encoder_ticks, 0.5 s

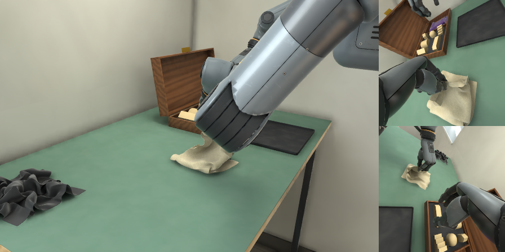R joints 49 99 -75 116 120 -31 -50, 472 -335 965, 0 -1 -100, 54 84 -1, 40, tips 17 19 124, 26 75 125, 6 75 125, -13 40 67. L joints 29 24 -64 104 27 -62 18, 443 -81 867, -5 7 -100, -55 83 9, 0, tips 16 -41 124, 24 -52 125, 6 -47 125, -14 -43 56. Torso joints 761. Base. Camera 42 745 1224, 48 -81 -34, -85 -52 4
2608,3169,1198,3371,3414,1695,1481,40,17,19,124,26,75,125,6,75,125,-13,40,67,2375,2320,1316,3227,2352,1348,2249,0,16,-41,124,24,-52,125,6,-47,125,-14,-43,56,761,0,0,2048

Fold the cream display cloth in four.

2608,3169,1198,3370,3416,1695,1480,40,17,19,124,26,76,125,6,75,125,-13,41,66,2484,2253,1288,3111,2484,1293,2137,0,21,-71,110,22,-34,117,6,-34,116,-13,-42,56,761,0,0,2048
